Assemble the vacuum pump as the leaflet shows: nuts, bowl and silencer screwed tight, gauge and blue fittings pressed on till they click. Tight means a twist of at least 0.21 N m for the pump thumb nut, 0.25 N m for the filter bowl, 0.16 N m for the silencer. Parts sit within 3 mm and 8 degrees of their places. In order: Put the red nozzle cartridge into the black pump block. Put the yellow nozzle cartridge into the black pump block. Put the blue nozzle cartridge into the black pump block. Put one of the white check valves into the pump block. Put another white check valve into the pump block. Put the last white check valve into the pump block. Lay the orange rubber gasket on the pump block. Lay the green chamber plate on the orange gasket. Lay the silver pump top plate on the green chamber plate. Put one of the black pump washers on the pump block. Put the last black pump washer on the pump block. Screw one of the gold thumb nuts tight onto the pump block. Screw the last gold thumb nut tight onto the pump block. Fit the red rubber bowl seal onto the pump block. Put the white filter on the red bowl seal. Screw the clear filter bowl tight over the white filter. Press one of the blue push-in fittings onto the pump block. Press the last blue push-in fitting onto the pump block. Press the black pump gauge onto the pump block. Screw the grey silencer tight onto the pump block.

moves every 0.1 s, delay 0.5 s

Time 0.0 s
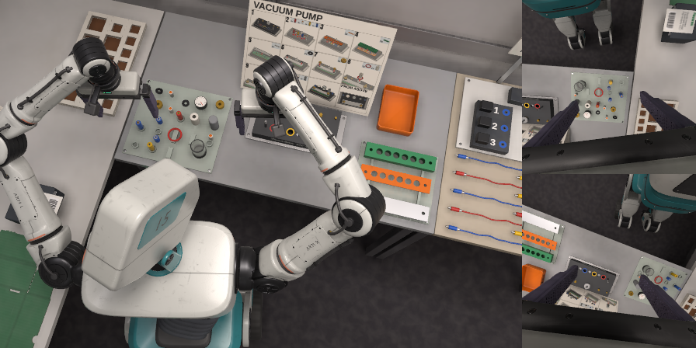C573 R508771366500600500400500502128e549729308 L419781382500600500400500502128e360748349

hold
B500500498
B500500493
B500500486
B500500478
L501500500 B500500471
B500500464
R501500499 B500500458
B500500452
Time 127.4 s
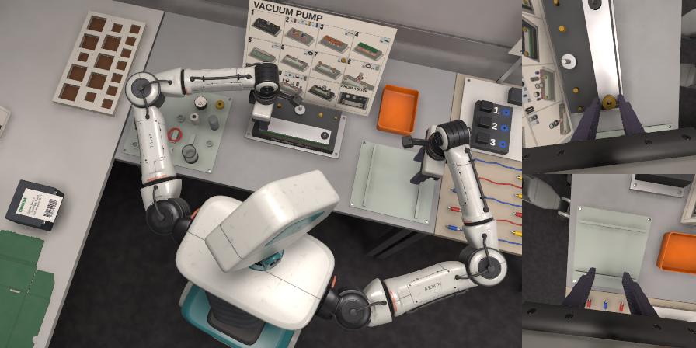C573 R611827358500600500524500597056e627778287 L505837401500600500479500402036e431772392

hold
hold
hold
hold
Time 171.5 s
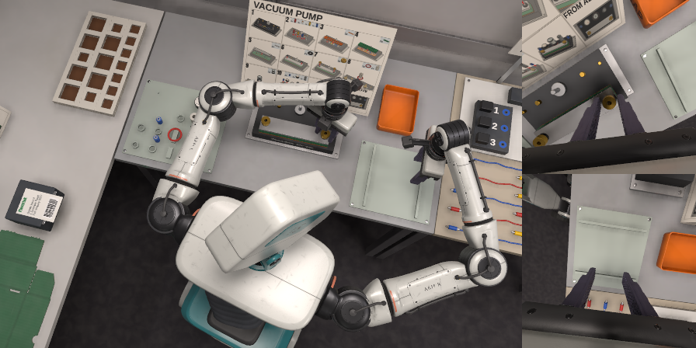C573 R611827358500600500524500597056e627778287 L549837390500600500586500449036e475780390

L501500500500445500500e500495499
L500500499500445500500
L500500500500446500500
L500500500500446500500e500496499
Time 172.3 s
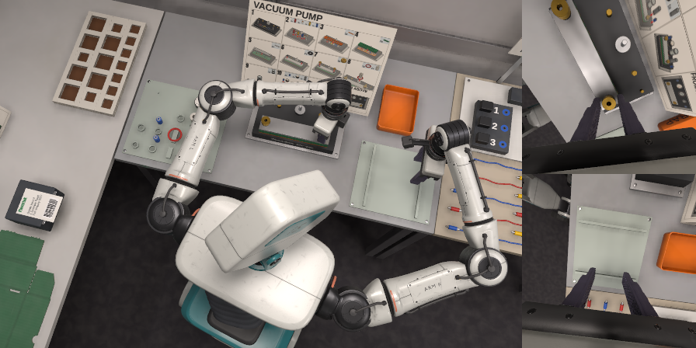C573 R611827358500600500524500597056e627777287 L549837390500600500543500590036e475778389

L500500500500446500500
L500500500500446500500
L500501500500445500500e499495499
L500500500500445500500
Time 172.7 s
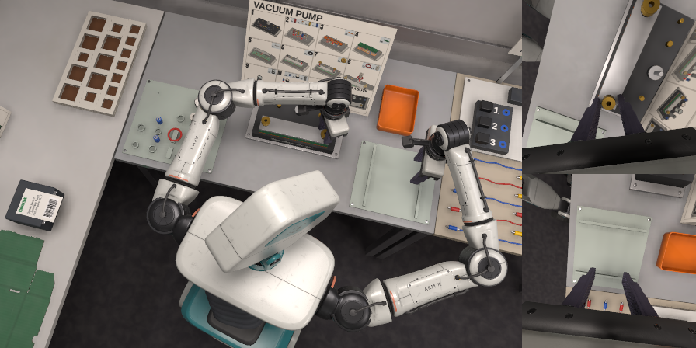C573 R611826358500600500524500597056e627778287 L549837390500600500461500592036e475777389

L500499499500446500500
L500500500500446500500e499495499
L500500500500445500500
L500500500500445500500
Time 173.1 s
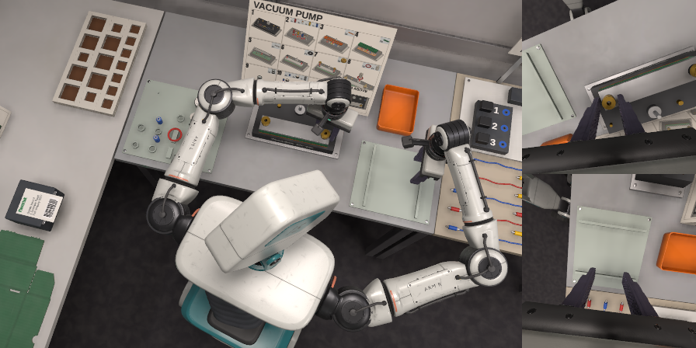C573 R611827358500600500524500597056e627777287 L549837390500600500406500534036e475776389

L500500500500446500500e499495499
L500500500500449500500
L500500500500468500500
hold
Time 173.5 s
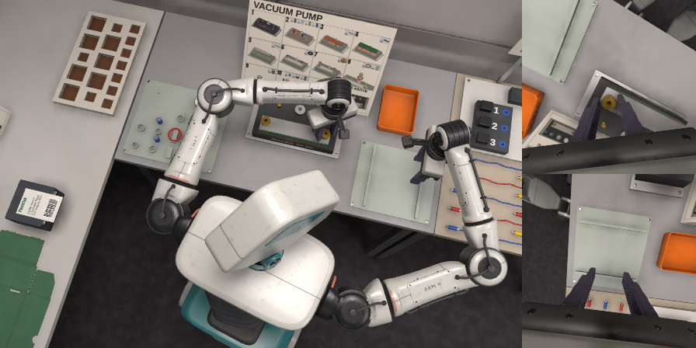C573 R611826358500600500524500597056e627777287 L549837390500600500412500453036e474773389

hold
L500499500500500499464
hold
L500500500
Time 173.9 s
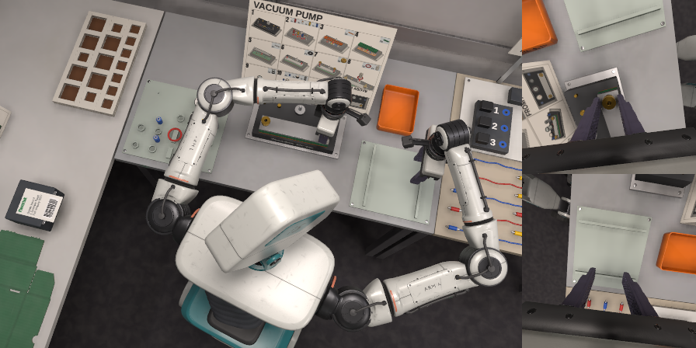C573 R611826358500600500524500597056e627777287 L549837390500600500469500405036e475771388

hold
hold
hold
hold
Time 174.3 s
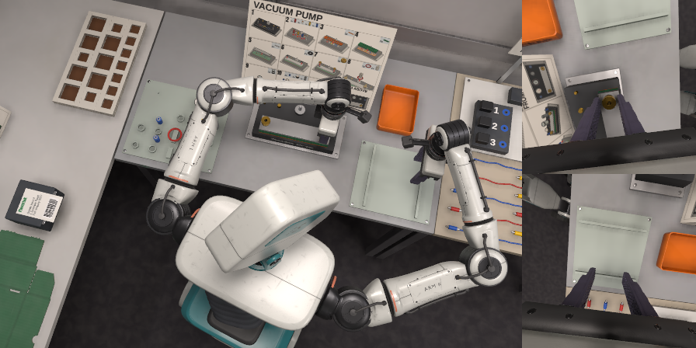C573 R611827358500600500524500597056e627777287 L549837390500600500473500404034e474771388

hold
L501501500
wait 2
L501501500500523500500e501501500
L501501500500547500500
L501501500500555500500
L501501500500555500500e502503500
L501501500500555500500
L501501500500555500500
L500501500500555500500
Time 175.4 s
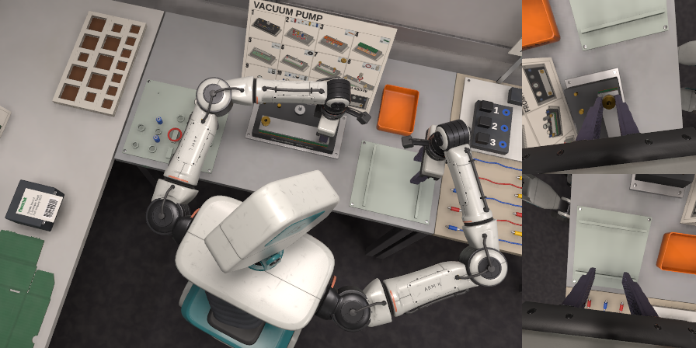C573 R611826358500600500524500597056e627777287 L549837390500600500460500408026e474771388

L500501500500555500500e499504501
L500501500500555500500
L500501500500555500500
L500501500500555500500e500502500
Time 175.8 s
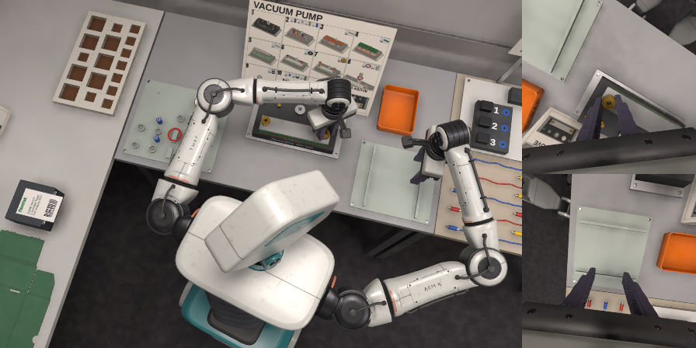C573 R611827358500600500524500597056e627777287 L549837390500600500405500467026e474773389

L500501500500555500500
L500501500500555500500
L500501500500555500500
L500501500500555500500e498503501
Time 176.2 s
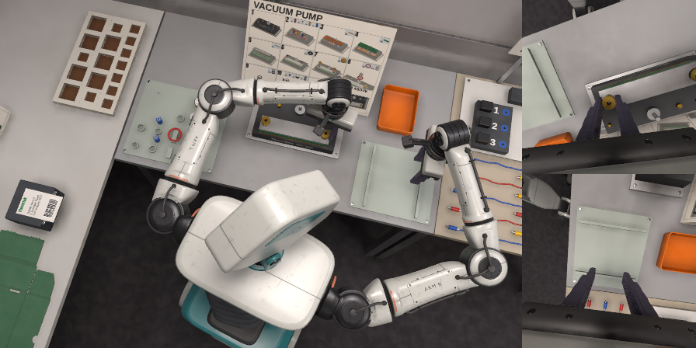C573 R611826358500600500524500597056e627777287 L550837390500600500412500548026e475776389

L500501500500554500500
L500501500500554500500
L500501500500555500500e500501500
L500501501500555500500
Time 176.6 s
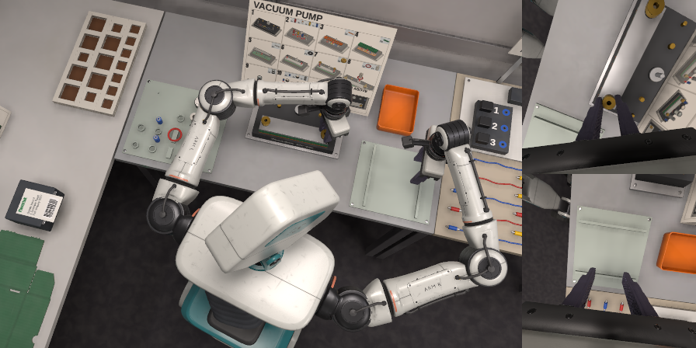C573 R611826358500600500524500597056e627777287 L550837390500600500477500597026e475777389

L500501501500555500500
L500501501500555500500
L500501501500554500500e501500500
L500501501500554500500
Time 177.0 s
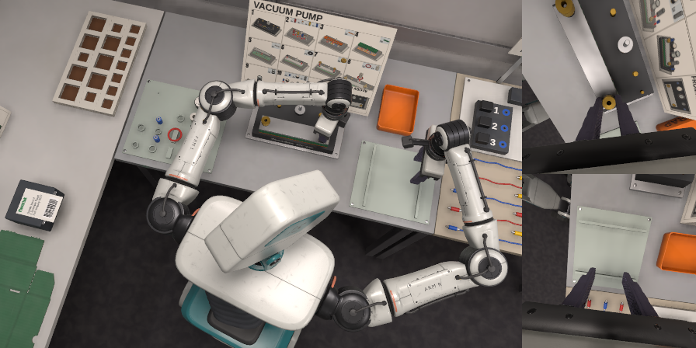C573 R611826358500600500524500597056e627777287 L550837390500600500557500582026e475779389

L500501501500555500500
L500501501500555500500
L501501501500554500500e500500500
L501501501500554500500
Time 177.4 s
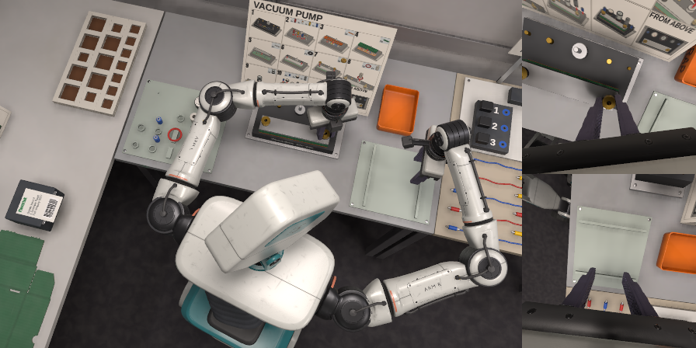C573 R611826358500600500524500597056e627777287 L550837390500600500599500513026e475780390

L501501501500551500510
L501501501500532500500
L501501500500511499500
hold
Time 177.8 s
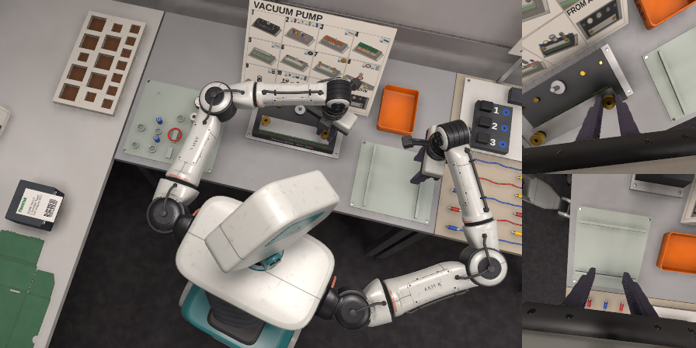C573 R611826358500600500524500597056e627777287 L549837390500600500576500435026e475781390

L500500500500500500500
hold
hold
L500500500500477500500
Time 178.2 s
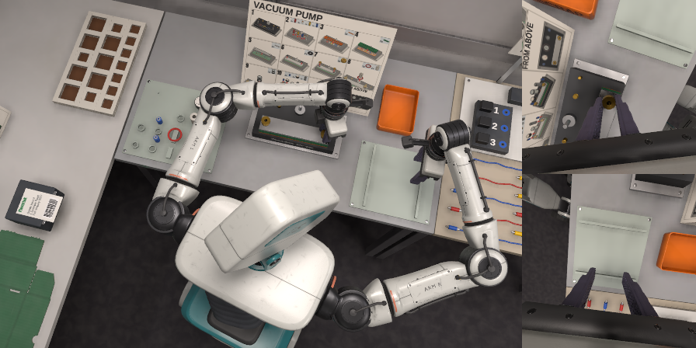C573 R611826358500600500524500597056e627777287 L549837390500600500518500402027e475781390

L500500500500453500500e498497500
L500500500500446500500
L500500500500446500500
L500500500500445500500e501496499
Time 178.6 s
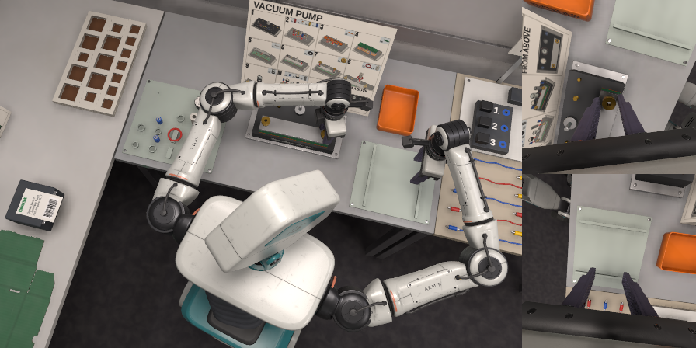C573 R611826358500600500524500597056e627777287 L550838390500600500516500401036e475782390

L500500500500445500500
L500499500500445500500
L500500500500445500500
L500501500500446500500e500496500
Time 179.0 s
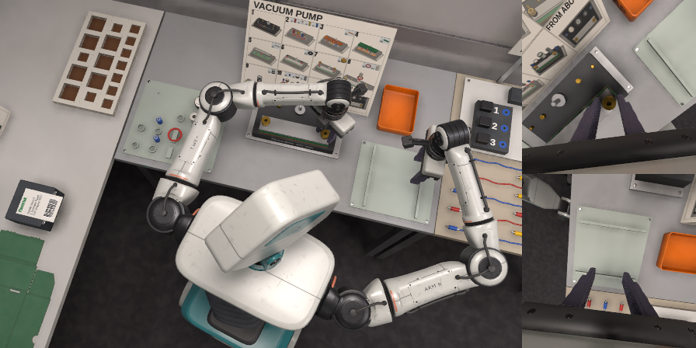C573 R611826358500600500524500597056e627777287 L550838390500600500573500432036e475781390

L500500500500446500500
L500499500500445500500
L499501500500445500500e500498500
L500500500500446500500
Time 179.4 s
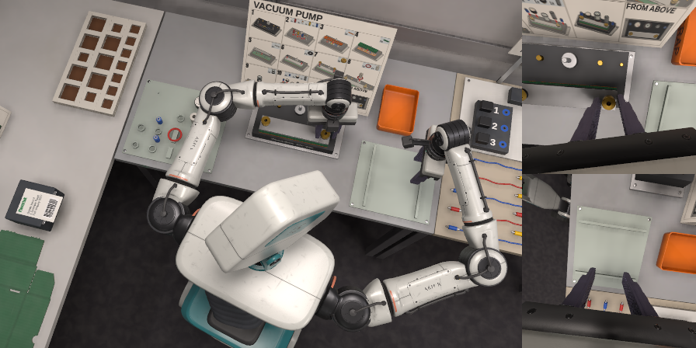C573 R611826358500600500524500597056e627778287 L550837390500600500600500509036e475780389

L500500500500446500500e501495499
L500500500499445500500
L500500500499445500500
L500500500500445500500
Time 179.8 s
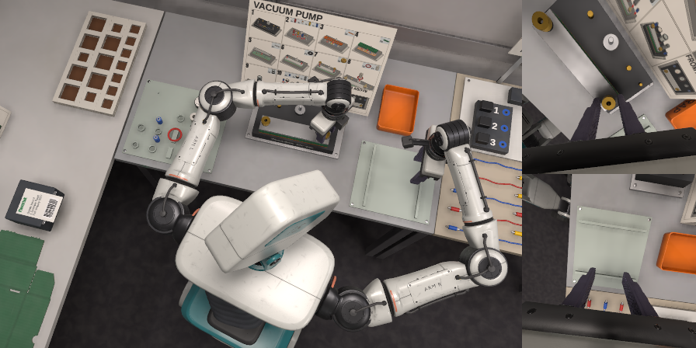C573 R611827358500600500524500597056e627777287 L550838390500600500560500580036e475779390

L500500500500446500500e500493499
L500500500500446500500
L500499500500445500500
L500500500500445500500
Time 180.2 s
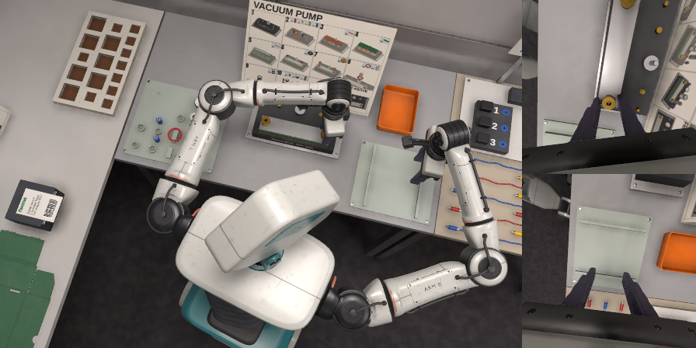C573 R611827358500600500524500597056e627777287 L550838390500600500482500598036e475777389

L500500500500445500500e499495499
L500500500500446500500
L500500500500446500500
L500500500500445500500e499495499
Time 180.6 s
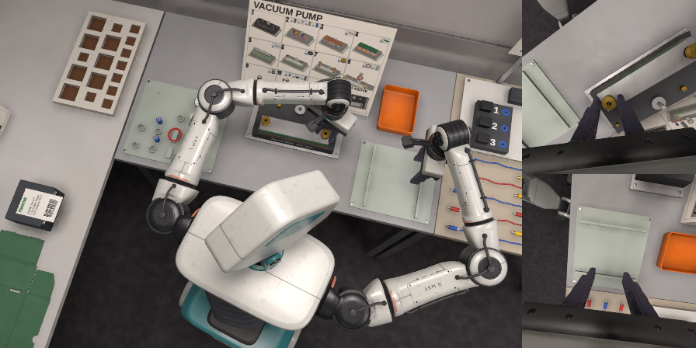C573 R611826358500600500524500597056e627777287 L550838390500600500415500553036e475776389

L500500500500445500500
L500500500500446499500
L500500500500450499500e500493499
L500500500500468500500
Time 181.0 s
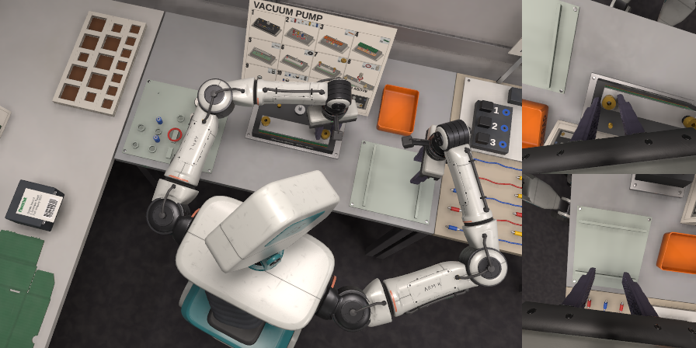C573 R611826358500600500524500597056e627777287 L550838390500600500404500472036e475774389

hold
hold
L500500500500500500464
hold
